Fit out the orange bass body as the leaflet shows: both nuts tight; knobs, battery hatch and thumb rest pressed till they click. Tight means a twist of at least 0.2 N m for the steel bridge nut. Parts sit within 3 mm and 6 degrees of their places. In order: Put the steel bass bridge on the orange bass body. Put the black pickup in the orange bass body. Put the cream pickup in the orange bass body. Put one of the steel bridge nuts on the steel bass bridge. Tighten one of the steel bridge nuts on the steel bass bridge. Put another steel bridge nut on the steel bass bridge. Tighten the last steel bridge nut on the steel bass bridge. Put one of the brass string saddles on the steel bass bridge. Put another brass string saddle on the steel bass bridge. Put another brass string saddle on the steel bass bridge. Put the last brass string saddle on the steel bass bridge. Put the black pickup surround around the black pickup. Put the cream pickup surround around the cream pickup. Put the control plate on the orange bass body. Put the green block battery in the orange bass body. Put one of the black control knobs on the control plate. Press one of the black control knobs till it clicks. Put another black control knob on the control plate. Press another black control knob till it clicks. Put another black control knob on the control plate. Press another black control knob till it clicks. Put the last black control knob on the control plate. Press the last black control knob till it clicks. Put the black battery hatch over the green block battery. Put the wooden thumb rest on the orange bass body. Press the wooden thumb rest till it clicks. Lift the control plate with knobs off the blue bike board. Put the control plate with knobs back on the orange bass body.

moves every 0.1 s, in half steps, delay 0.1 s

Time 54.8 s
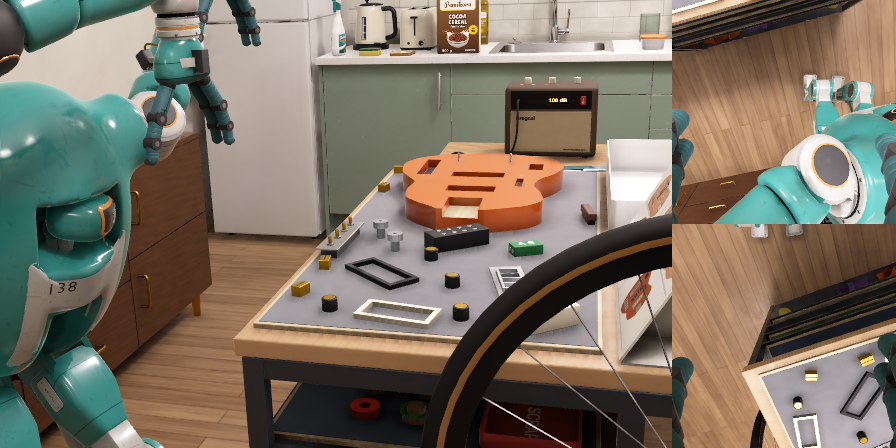C517 R445560550499600500554500584126t500425646i512574647m488574647e401515491 L451532629500600500445500416126t500575645i512426647m488426647e428510689

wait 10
R500492500e512514498 L498494500e505496503
R498476500500500498500e530528496 L496478503500500498500e507484505
R498460502e535526499 L496460503e505468505
R498450500498500498500e530514508 L498452502e507458505
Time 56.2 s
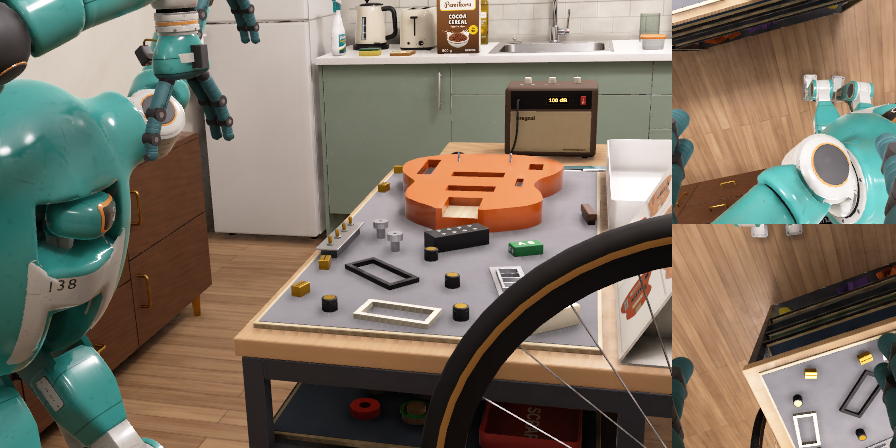C517 R445556551500600500554500584126t500425646i512574647m488574647e405519491 L450528629501600500445500416126t500575645i512426647m488426647e429506690

R498452500e523504512 L500454500e513456503
R502464500500500500500e517502511 L502462498e518458507
R504484497502500502500e514512507 L505480497500500502500e518470507
R504502497503500504500e513522503 L507498496e513488503
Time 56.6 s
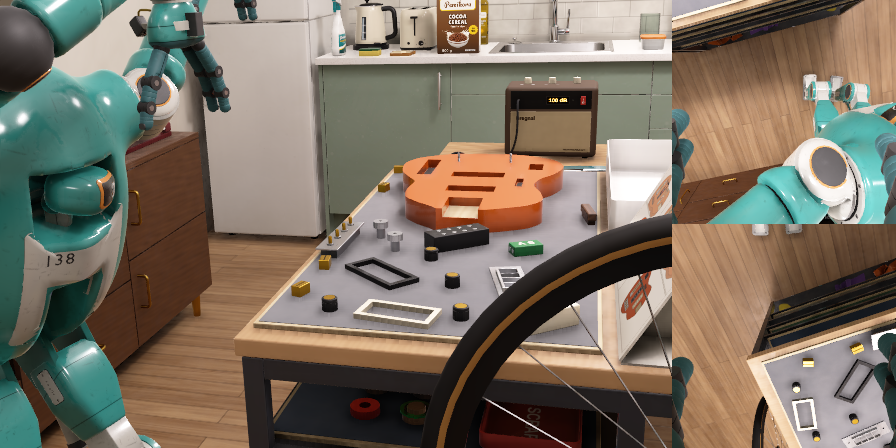C517 R445546551501600500554500584126t500425646i512574647m488574647e409520493 L450519629501600500445500416126t500575645i512426647m488426647e432498691

Re509518502 Le508500498
hold
hold
hold
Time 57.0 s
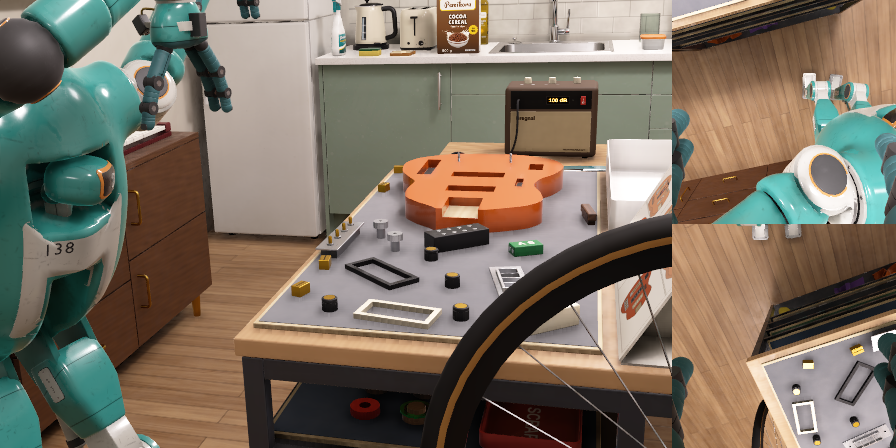C517 R445548550499600501554500584126t500425646i512574647m488574647e410522493 L451519629500600500445500416126t500575645i512426647m488426647e433498691

R492504481500508500500t500507500i500493500m500493500e482490481 L518498507500498500500e498500498
R479510459500516500500t500512500i500488500m500488500e461482459 L543500511500496500500e500498498
R464514434500524500500t500511500i500489500m500489500e431472435 L569500518500492500500e505498497
R454518416500532498500t500509499i500490499m500490499e404462424 L591502526500490500500e513498493
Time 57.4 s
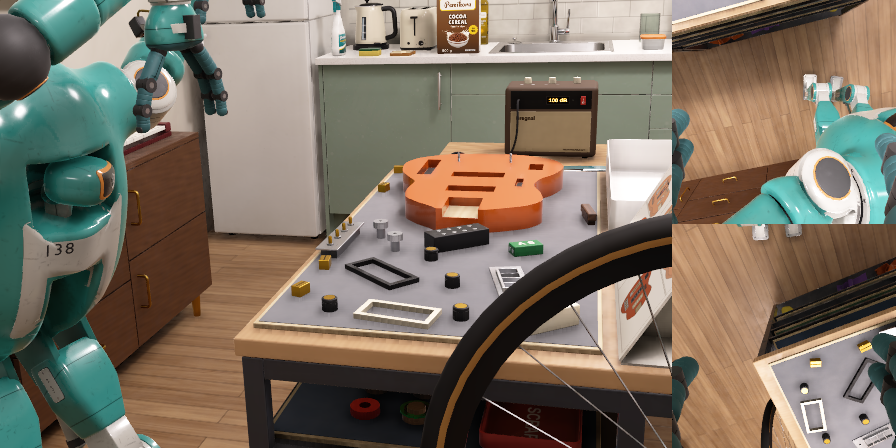C517 R442549545499600500560500580113t500434646i512565647m488565647e402519485 L457519630500600500447500415126t500575645i512426647m488426647e433498690

R447524403500538500500t500507500i500489500m500489500e388466423 L605512533500488500500e527508494
R444524399500540500500t500506500i500489500m500489500e389488429 L608524537500486498500e536516499
R446524397500542500500t500506500i500488500m500488500e394510434 L600544540502484498500e532522506
R446526397500542502500t500507500i500489500m500489500e396520444 L586564539502482498500e517522513
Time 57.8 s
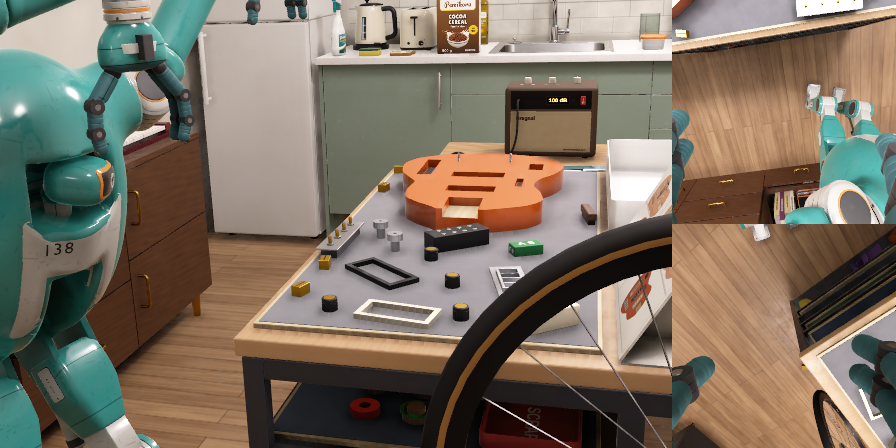C517 R431554524500600500580499560092t500443646i512552647m488552647e378516469 L479523637499600499455499411126t500575645i512426647m488426647e440500690

R444526397500540502500t500507500i500489500m500489500 L561586538500482498500e507532525
R442524398500540500500t500508500i500488500m500488500 L536600537500482498500e490532533
R440524400500542500500t500508500i500488500m500488500 L513610532502484500500e472522532
R438524401500542500500t500509500i500489500m500489500 L495612526502486500500e459508527
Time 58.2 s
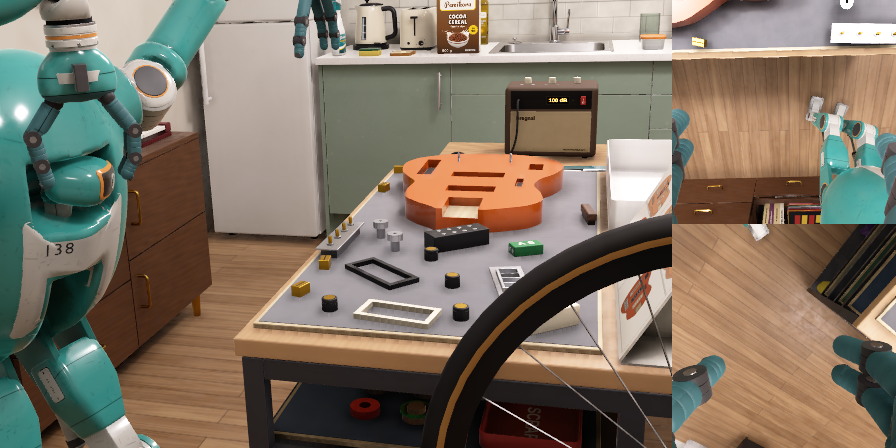C517 R419559502501600501595499532070t500451646i512539647m488539647e355521461 L490542645499600500467499406126t500575645i512426647m488426647e438506696

R438524401500540500500t500509500i500495500m500495500 L484608520500486498500
R437526403498540500500t500509500i500496500m500496500 L479598517500488500500e461502516
R435526405498542500500t500511500 L482574514500492500500e476504511
R433526406500542500500t500508498i500491498m500491498 L488550509500496500500e485502507
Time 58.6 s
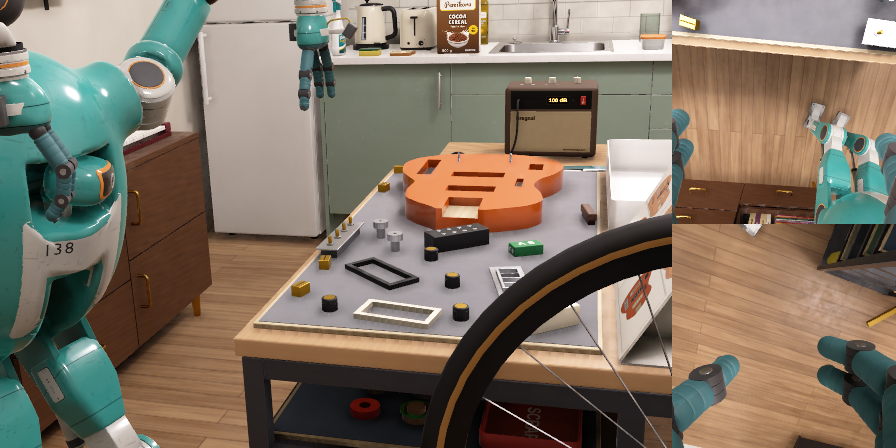C517 R405565481501600501600499502052t500462646i512531647m488531647e331524461 L486564649499600500475500403126t500575645i512426647m488426647e430507700

R431524406500542500500t500503500i500499500m500499500 L495524505
R430526408500540500500t500507499i500496499m500496499
R428526409498540500500t500501501i500504501m500504501 L500500500
R426526409498542500500t500501500
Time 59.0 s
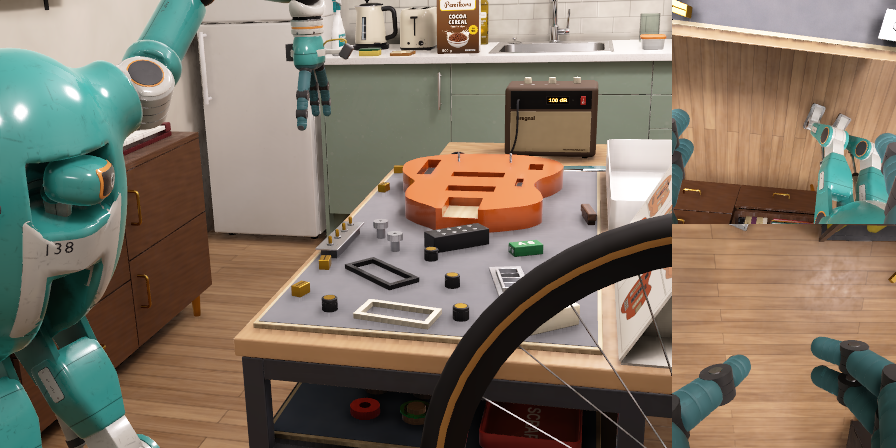C517 R390571460501600501596499472040t500470645i512527646m488527646e314525466 L485569650500600500476499403126t500575645i512426647m488426647e429507700

R424524412500542500500
R425524414500542500500i500501500m500501500
R425526414500542500500
R425526414500540500500 L500500500
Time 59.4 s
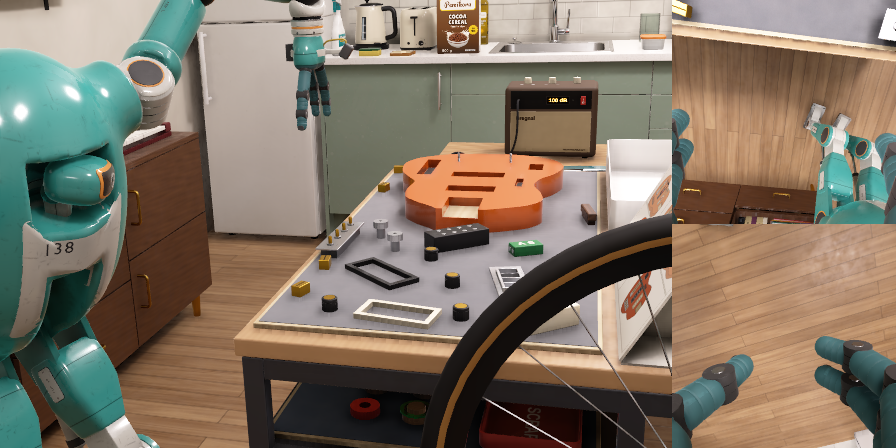C517 R374576441502600501582499443043t500469645i512530647m488530647e304524472 L485569650500600500476500403126t500575645i512426647m488426647e429507700

R427524417498538500500
R433522424498536500500
R449518441498528500500e496506501
R467512460500520500500
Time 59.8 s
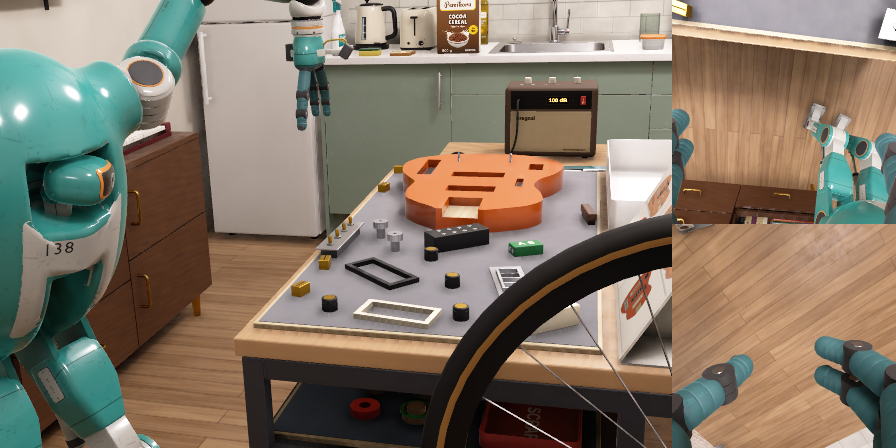C517 R358581424502600500563499423043t500469645i512530647m488530647e301524474 L485569650500600500476500403126t500575645i512426647m488426647e429507700

R486506481
hold
hold
R500498500
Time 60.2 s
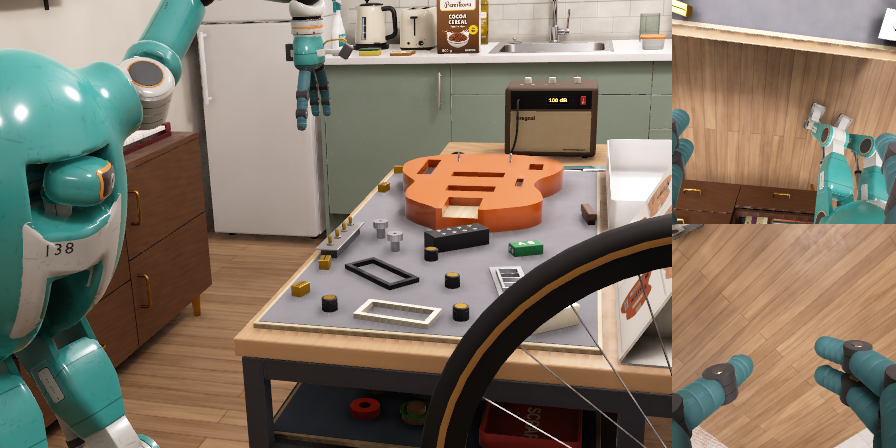C517 R356582421502600500559499419043t500469645i512530647m488530647e301524474 L485569650500600500476500403126t500575645i512426647m488426647e429507700

hold
R500500500 B502502504
B505506511
B508511519
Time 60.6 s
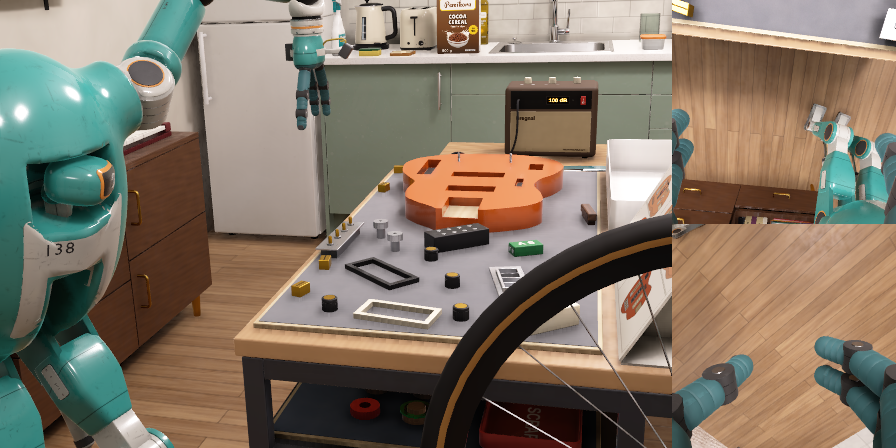C517 R359582421502600500560499420043t500469645i512530647m488530647e304524473 L485569652500600500478500403126t500575645i512426647m488426647e429507701

B512516527
B515520534
B518524541
B520527547
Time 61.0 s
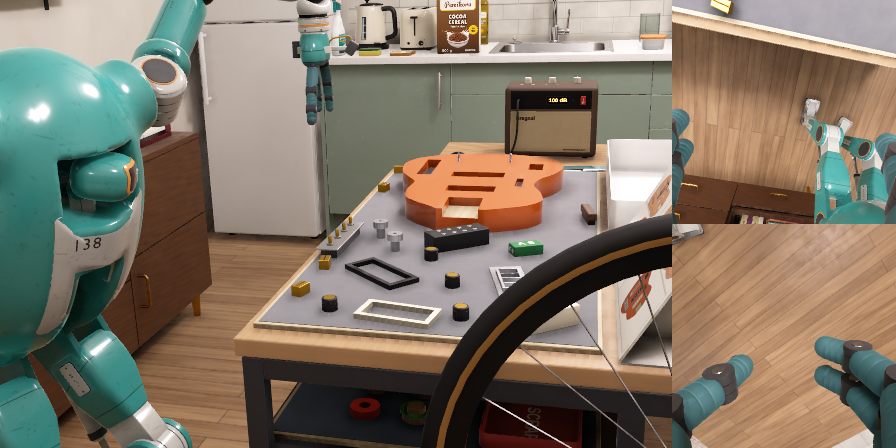C517 R385582425502600500567499426043t500469645i512530647m488530647e326524472 L489569667500600500487500401126t500575645i512426647m488426647e428507711

B522530552
B524533557
B526536561
B527538564
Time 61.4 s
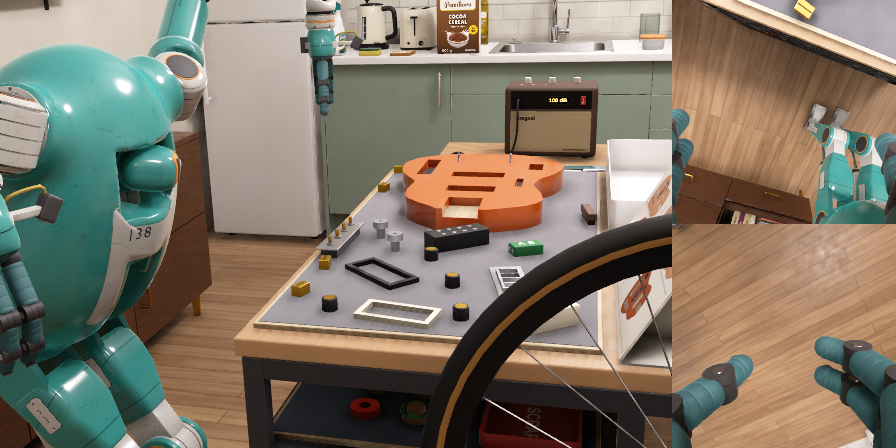C517 R430582438502600501579499438043t500469645i512530647m488530647e363524474 L491569694500600500504500400126t500575645i512426647m488426647e423507727

B528539566
B528540568
B528540569
B528540568
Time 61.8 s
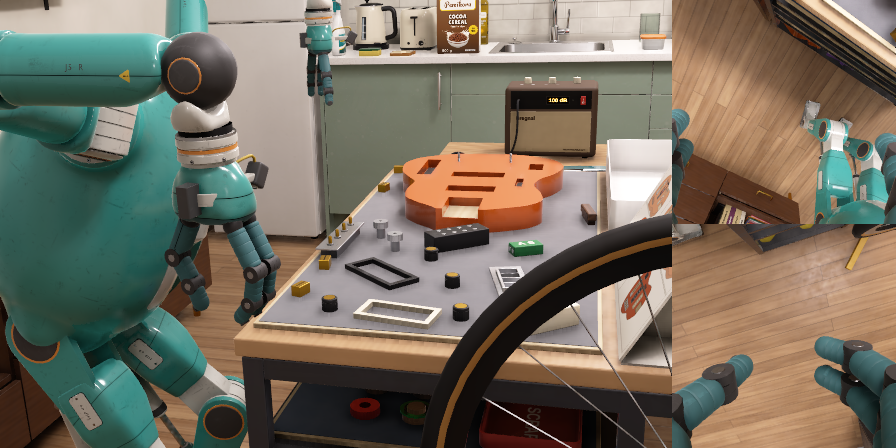C517 R479582463501600501590499456043t500469645i512530647m488530647e407524485 L488569726500600499524500403126t500575645i512426647m488426647e415507745

B528539566
B527538564
B525536560
B524533556
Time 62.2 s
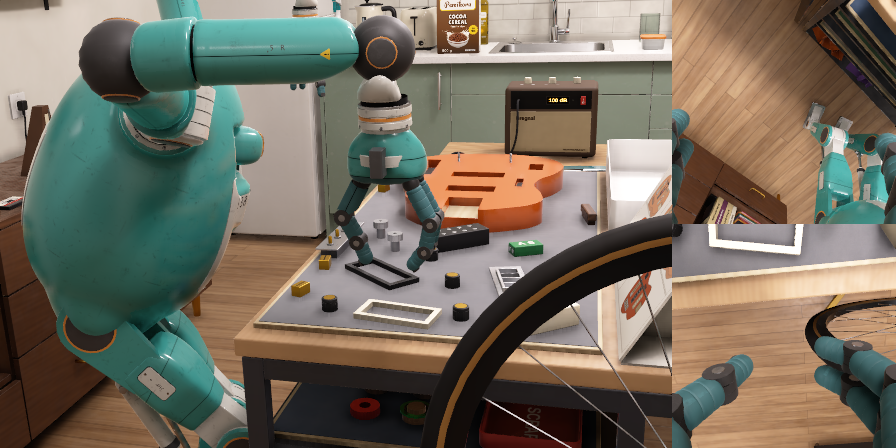C517 R521582496501600501596499473043t500469645i512530647m488530647e445524504 L479569756500600499542499409126t500575645i512426647m488426647e404507760

B522530551
B520526546
B517523540
B514519533
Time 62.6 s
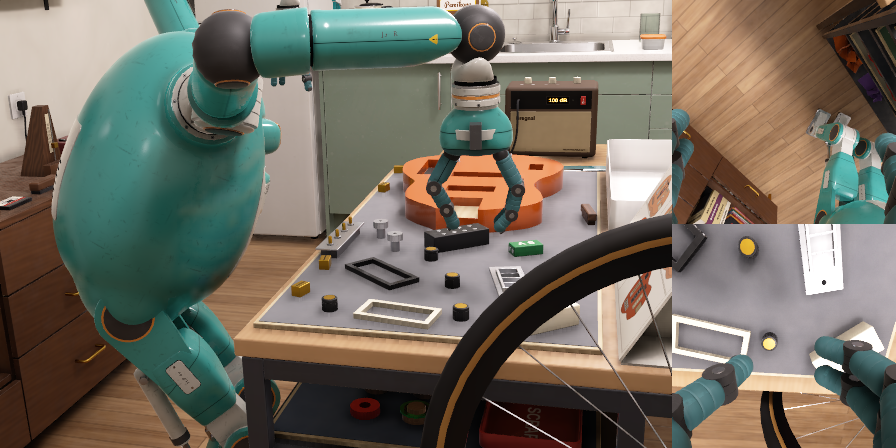C517 R547582524501600501599499487043t500469645i512530647m488530647e471524521 L469569776500600499554499416126t500575645i512426647m488426647e394507769

B511514525
B508510518
B504505510
hold
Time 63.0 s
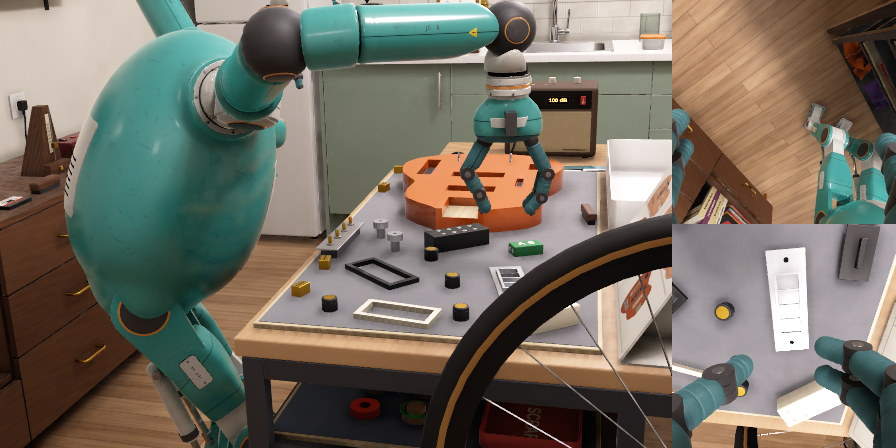C517 R556582537501600501600499493043t500469645i512530647m488530647e480524530 L464569784500600499559499419126t500575645i512426647m488426647e389507773

hold
hold
hold
hold
